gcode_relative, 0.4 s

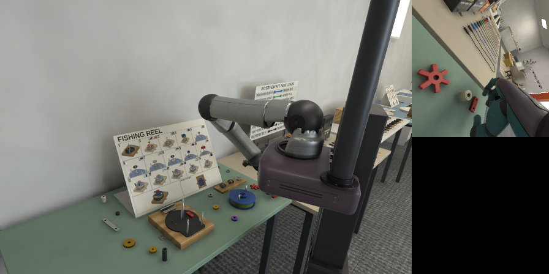R 140 -352 22, -31 16 -94, -45 -89 0, 29, tips 16 16 107, 16 77 108, 6 43 74, -10 40 66, -21 39 60. Base. Camera 17 857 732, 36 -86 -35, -91 -41 6

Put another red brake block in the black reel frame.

G91 G1 X-4.8 Y0.0 Z-11.7 A0.0 B0.1 C2.0 S29.0
